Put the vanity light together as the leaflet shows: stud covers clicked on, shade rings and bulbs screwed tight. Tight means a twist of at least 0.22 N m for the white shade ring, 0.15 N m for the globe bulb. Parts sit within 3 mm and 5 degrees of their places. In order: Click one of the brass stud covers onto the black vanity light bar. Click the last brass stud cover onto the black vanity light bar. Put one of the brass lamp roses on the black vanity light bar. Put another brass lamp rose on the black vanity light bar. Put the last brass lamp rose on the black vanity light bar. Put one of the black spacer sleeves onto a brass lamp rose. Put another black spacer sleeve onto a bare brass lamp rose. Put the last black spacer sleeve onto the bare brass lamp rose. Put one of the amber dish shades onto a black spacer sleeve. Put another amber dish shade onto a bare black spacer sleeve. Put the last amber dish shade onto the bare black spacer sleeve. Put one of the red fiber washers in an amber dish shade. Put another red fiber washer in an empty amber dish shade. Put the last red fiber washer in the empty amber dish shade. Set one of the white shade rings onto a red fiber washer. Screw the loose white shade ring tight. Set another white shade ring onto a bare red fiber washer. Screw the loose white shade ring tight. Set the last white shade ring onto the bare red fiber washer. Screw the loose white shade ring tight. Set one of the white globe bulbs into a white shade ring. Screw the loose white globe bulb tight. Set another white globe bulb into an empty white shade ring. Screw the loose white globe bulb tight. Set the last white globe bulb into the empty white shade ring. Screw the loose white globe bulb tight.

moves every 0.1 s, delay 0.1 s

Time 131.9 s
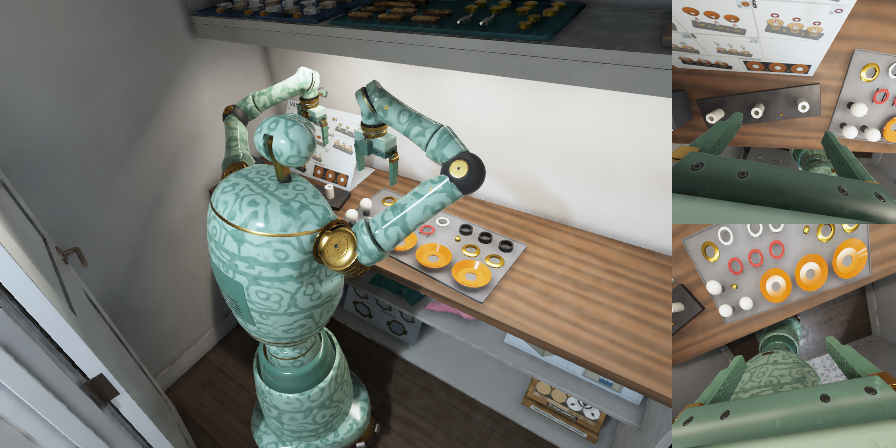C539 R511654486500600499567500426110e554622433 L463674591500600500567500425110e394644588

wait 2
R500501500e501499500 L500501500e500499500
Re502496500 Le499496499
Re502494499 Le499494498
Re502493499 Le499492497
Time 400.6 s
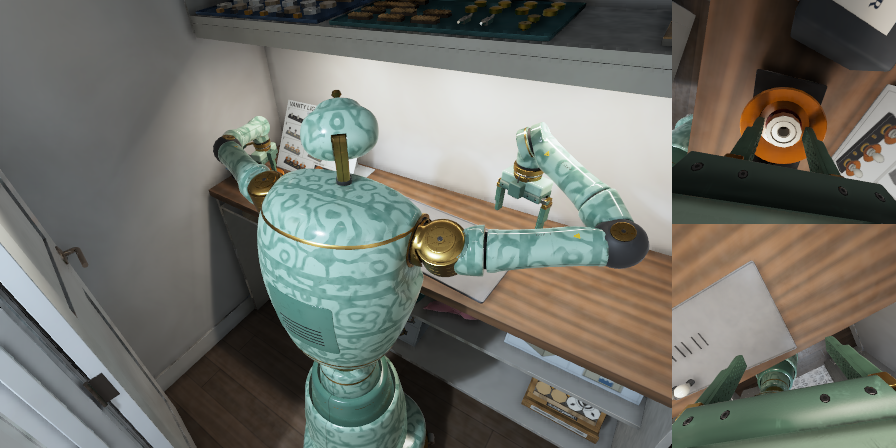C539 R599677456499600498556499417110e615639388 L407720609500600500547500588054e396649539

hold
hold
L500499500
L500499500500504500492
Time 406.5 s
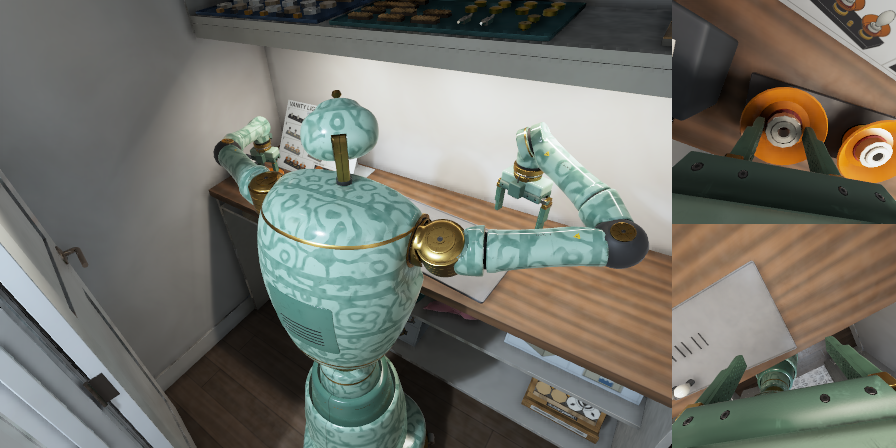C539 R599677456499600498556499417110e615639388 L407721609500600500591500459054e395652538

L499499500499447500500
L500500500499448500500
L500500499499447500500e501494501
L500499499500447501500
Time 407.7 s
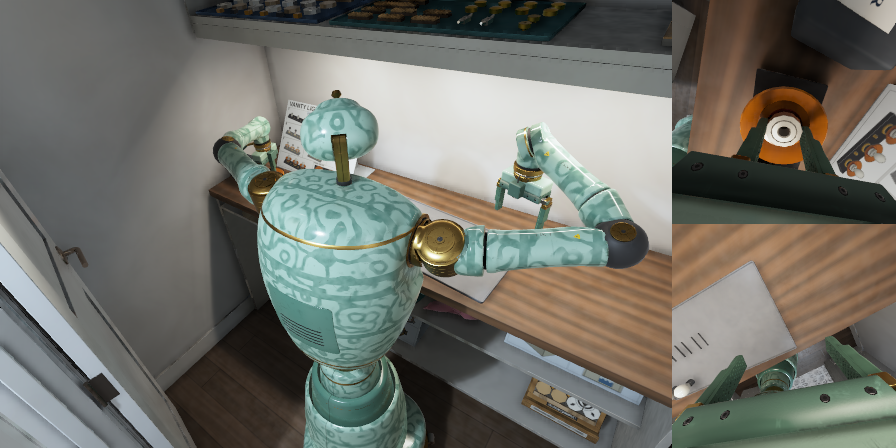C539 R599677456499600498556499417110e615639388 L407721609500600500548500588045e396650538

L500500500500501500500
L500500500500518500492
L500500500500539500500
L500500500501551500500
L500500500501553499500
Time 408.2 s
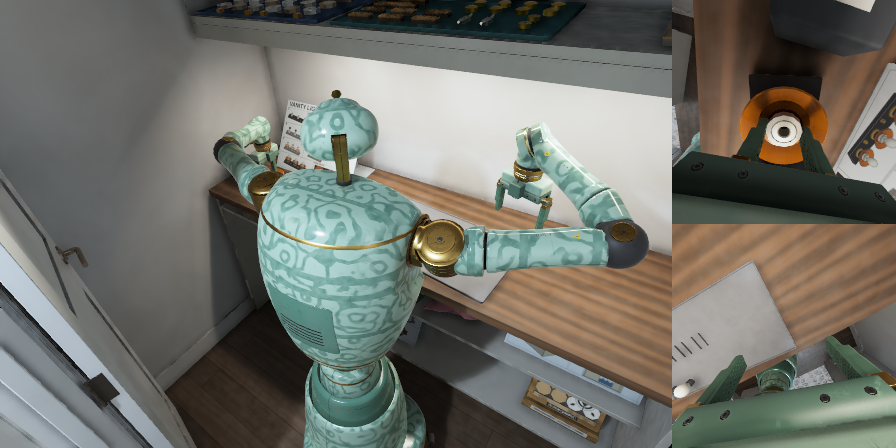C539 R599677456499600498556499417110e615639388 L407721609500600500570500572045e396651539

L500500500501553499500
L500500500501554499500e499500498
L500499500501554499500
L500499500501554499500
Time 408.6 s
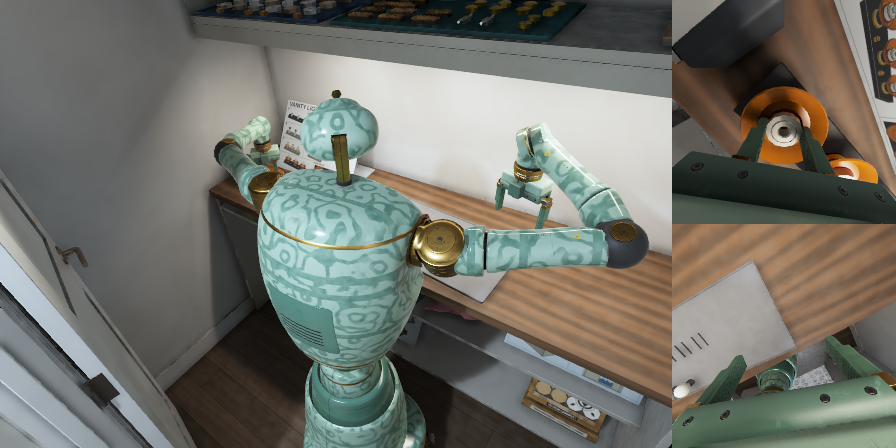C539 R599677456499600498556499417110e615639388 L407721609499600499600501501045e396652539

L500499500501553498500
L500499500501553498500
L500499500501553498500
L500499500501554498500e498500498
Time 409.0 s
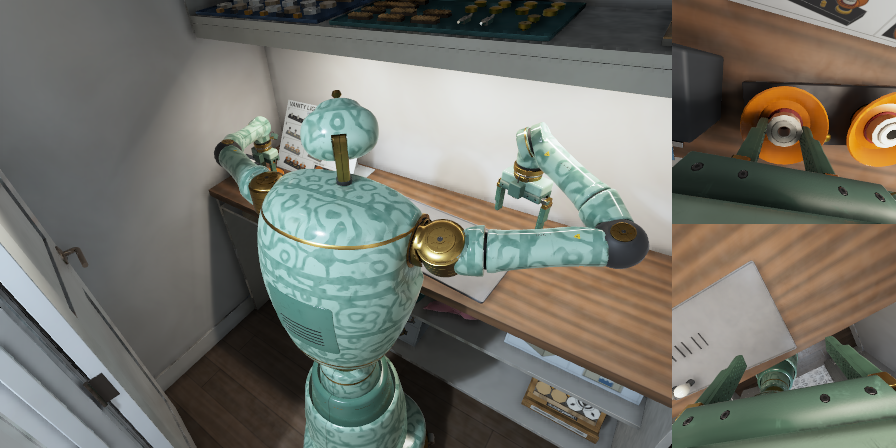C539 R599677456499600498556499417110e615639388 L407721609499600500571501430045e395653538

L500499500501554498500
L500499500501553499500
L500499500501553499500
L500499500501554499500
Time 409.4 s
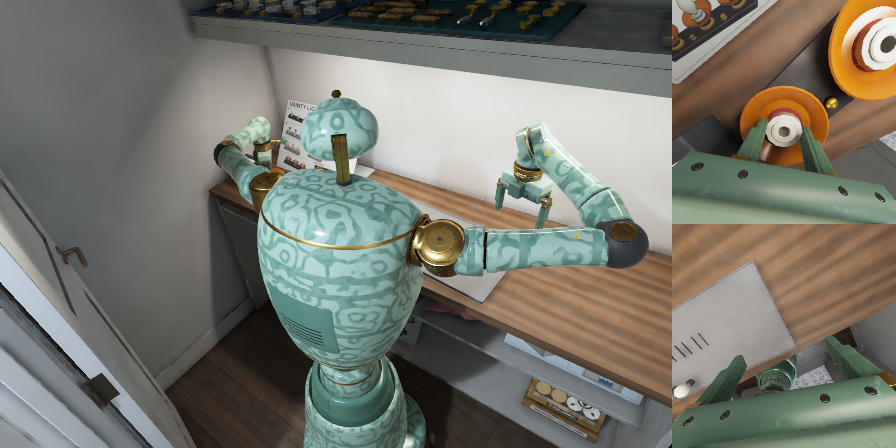C539 R599677456499600498556499417110e615639388 L407721609500600500499500400045e395654538

L500499500501554499500
L500499500501553499500e500499500
L500499500501553499500
L500499500501554499500
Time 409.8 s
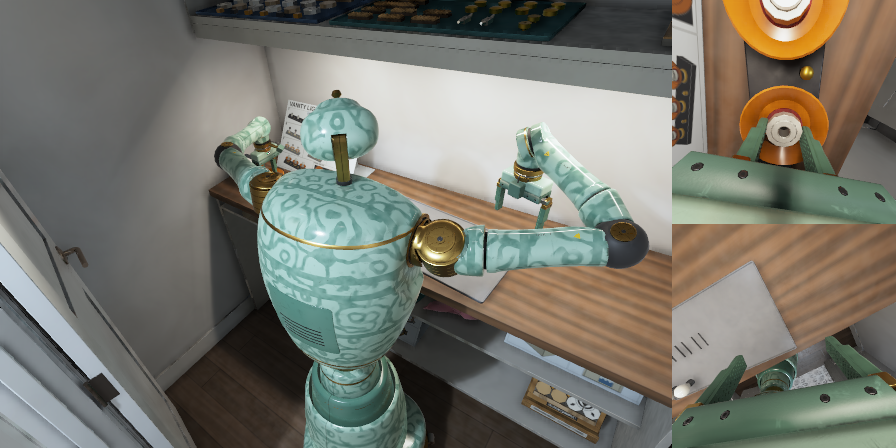C539 R599677456499600498556499417110e615639388 L407721609499600499428499431045e395655538

L500499500501554499500
L500499500501553499500
L500499500501553498500
L500499500501552498500
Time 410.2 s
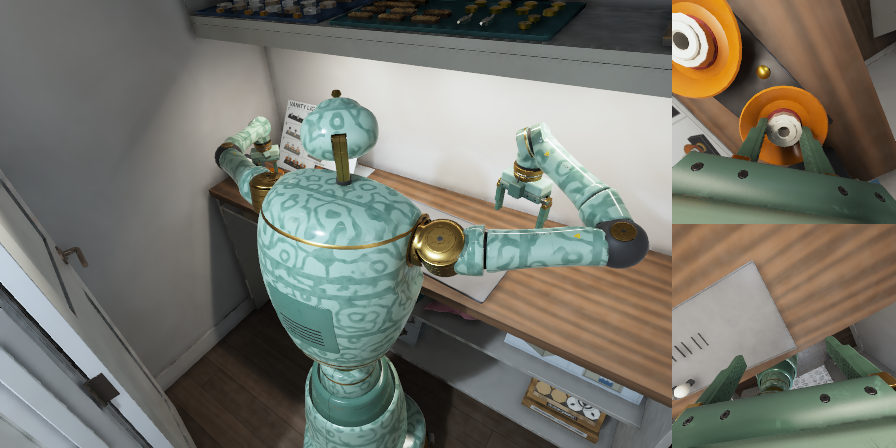C539 R599677456499600498556499417110e615639388 L407721609499600499400499502045e395656538

L500499500501536498500
L500499500501515498500
hold
hold
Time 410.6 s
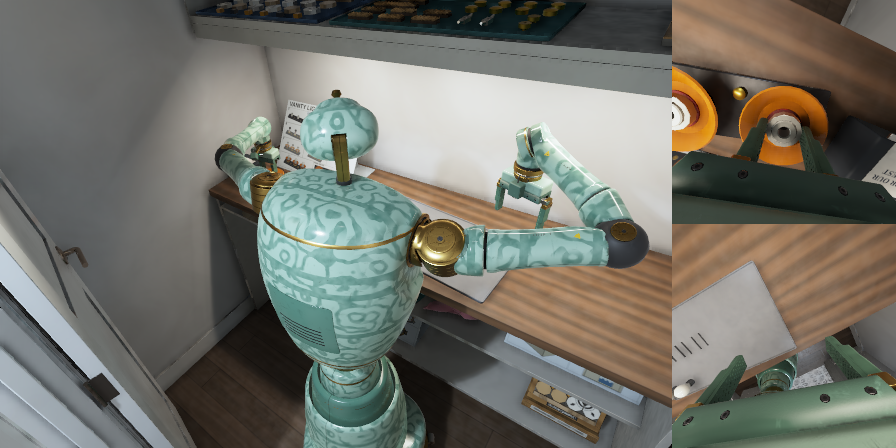C539 R599677456499600498556499417110e615639388 L407721609499600500415499552045e395657538

L500499500500499498510
L500499500500499498509
hold
hold
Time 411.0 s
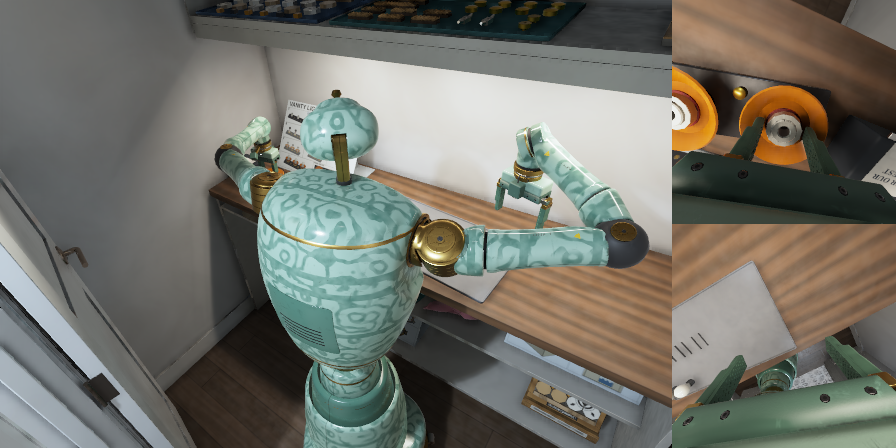C539 R599677456499600498556499417110e615639388 L407721609499600500415500552054e395657538

L500499499500492500500e499496500
L500499499500473500500
L500499500500456500500
L499500500499449500500
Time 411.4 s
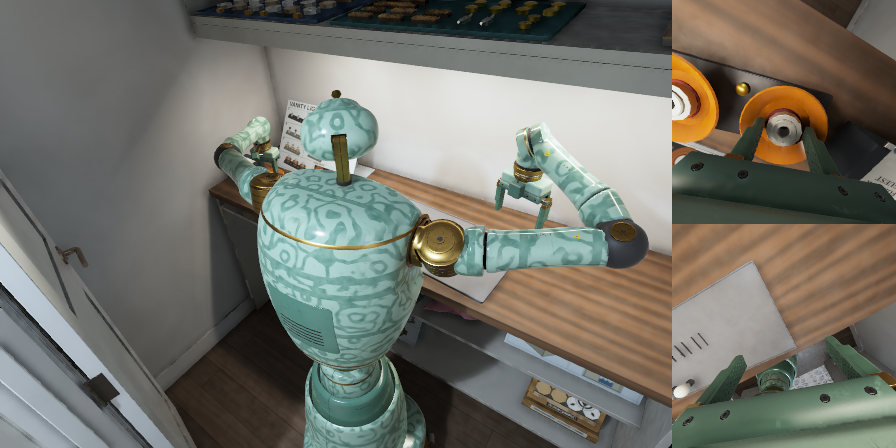C539 R599677456499600498556499417110e615639388 L407721609500600500407500536054e395656538

L500500499499449500500
L500500499499449500500
L500499500499449500500
L500499500499449500500e502495502
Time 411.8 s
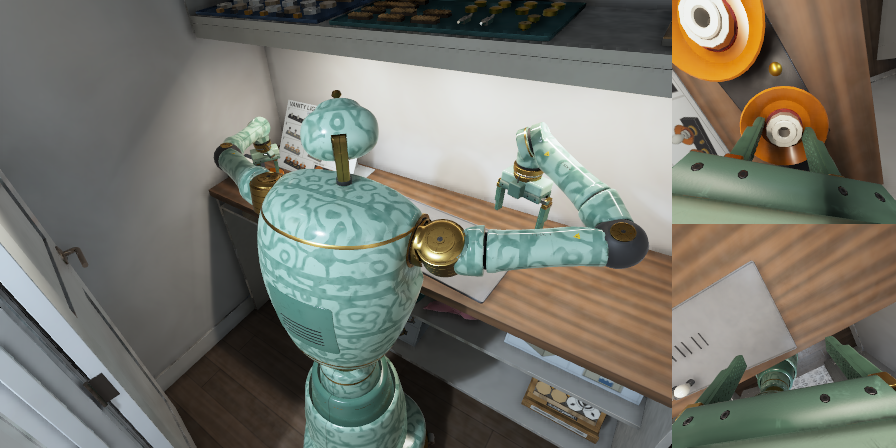C539 R599677456499600498556499417110e615639388 L407721609500600500407500462054e395656538

L500500499500449500500
L500499499500449501500
L500499499499448500500
L500500500499448500500
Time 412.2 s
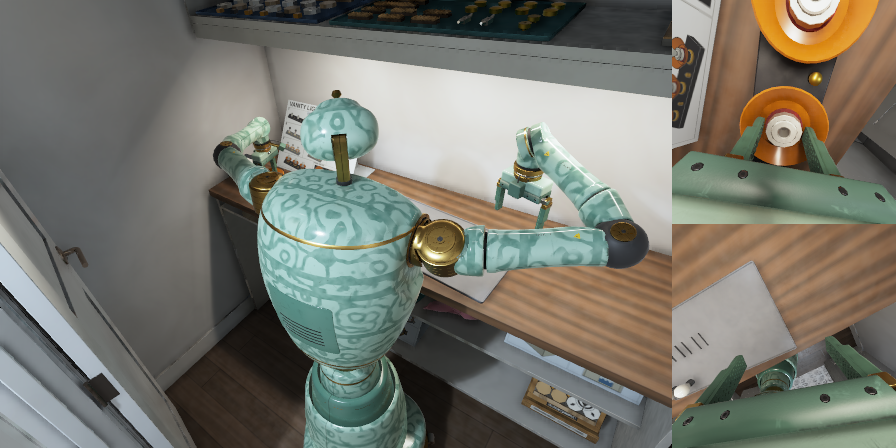C539 R599677456499600498556499417110e615639388 L407721609500600500459500409054e395654538

L499500500499449500500
L500500500499449500500
L500499499499449500500e501495501
L500499499499449500500
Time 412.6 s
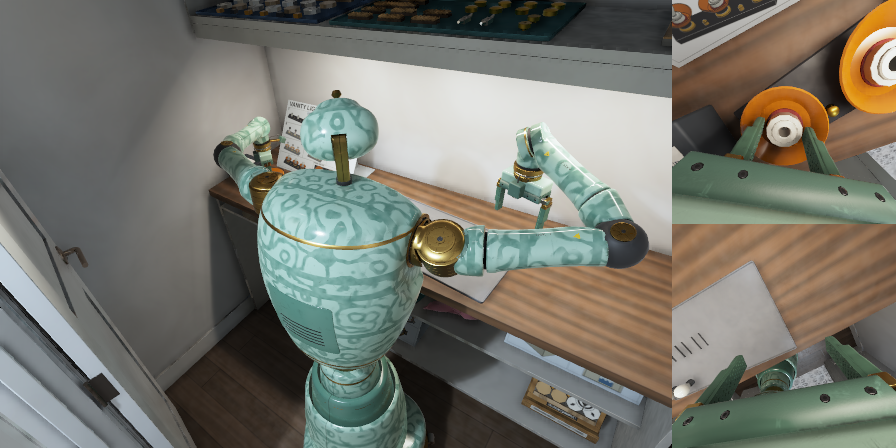C539 R599677456499600498556499417110e615639388 L407721609500600500533500406054e395654538

L500499500499449500500
L500500499499449500500
L500500499499449500500
L500500499499449500500
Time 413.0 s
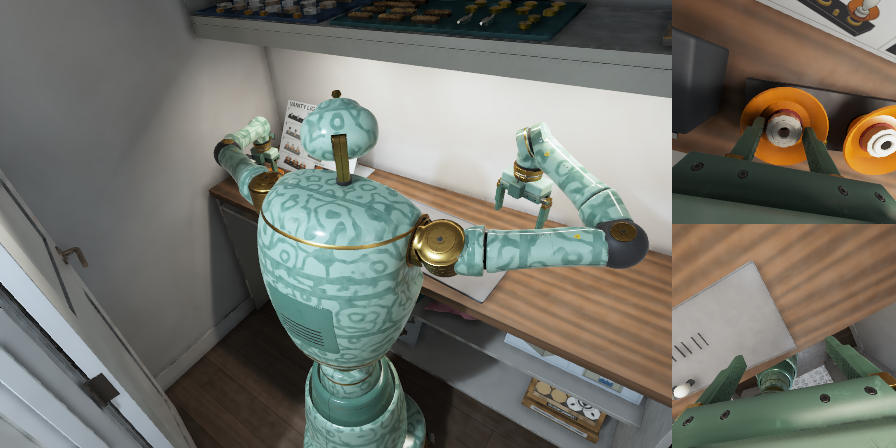C539 R599677456499600498556499417110e615639388 L407721609500600500584500446054e395653538

L500499500499449500500
L500499500499449500500e501496500
L500499500500457500500
L500500500500476500500
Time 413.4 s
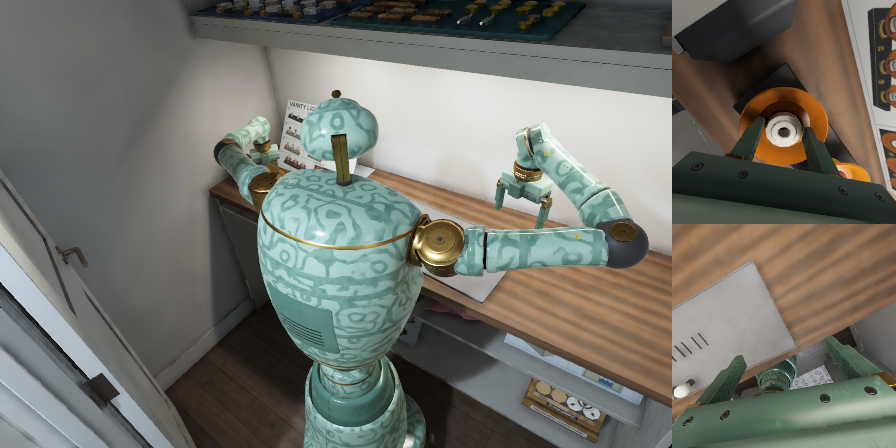C539 R599677456499600498556499417110e615639388 L407721609500600500596500528054e396652539

L499500499
L499500499500499500500
L500499499500500500485
hold
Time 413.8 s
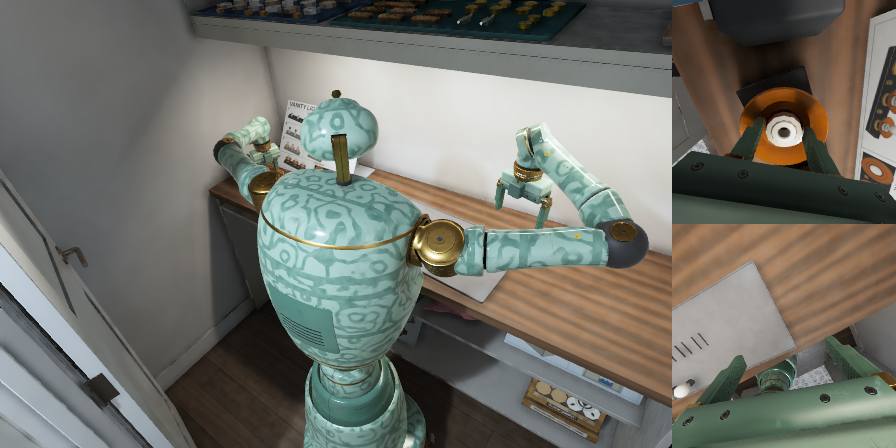C539 R599677456499600498556499417110e615639388 L407721609500600500588500548054e395651538

L500499500
hold
L500499500500508500492
L500499500501527500500
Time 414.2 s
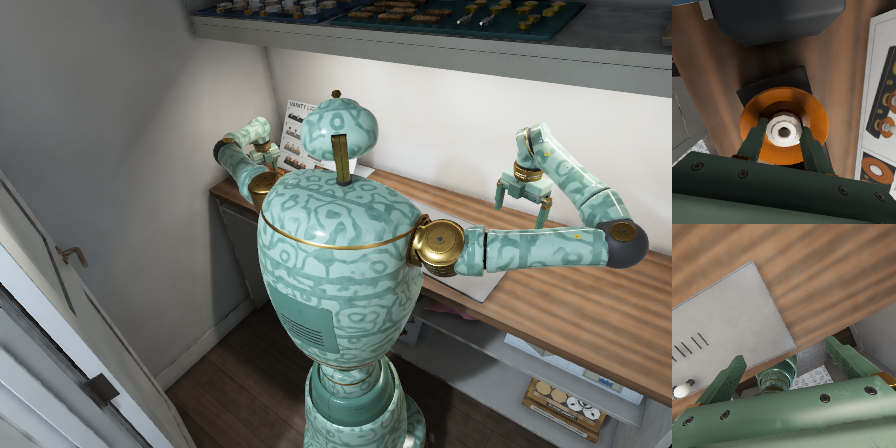C539 R599677456499600498556499417110e615639388 L407721609500600500588500547045e395652538

L500499500501544500500
L500499500501551500500
L500499500501551500500e500500500
L500499500502551499500
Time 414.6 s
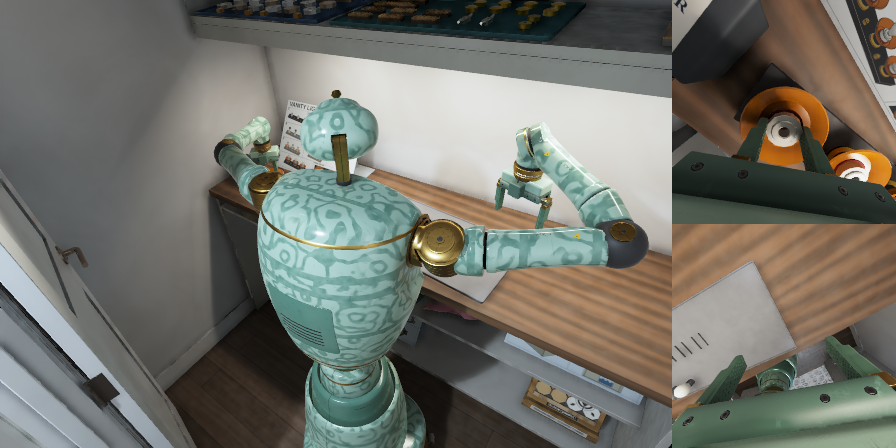C539 R599677456499600498556499417110e615639388 L407721609500600499599500486045e396653539

L500499500502551499500
L500499500501551499500
L500499500501551499500
L501499500501552499500
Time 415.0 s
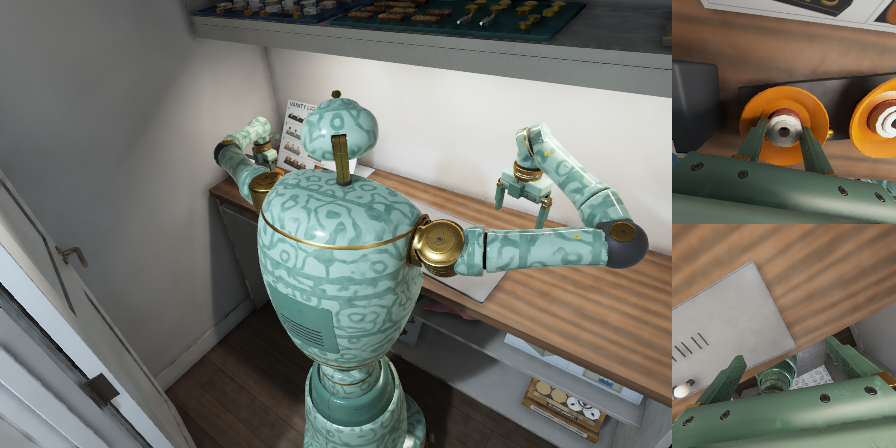C539 R599677456499600498556499417110e615639388 L407721609499600499569500428045e395653538

L501499500501551499500e499498498
L501499500501551499500
L500499500501551499500
L500499500501551499500
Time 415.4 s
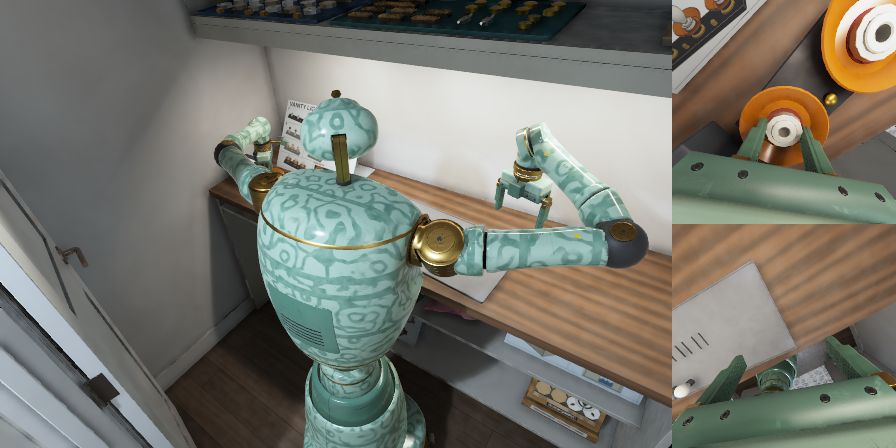C539 R599677456499600498556499417110e615639388 L407721609499600499491499400045e395653538

L500499500501552499500
L501499500501551499500
L501499500501551498500
L501499500501551498500
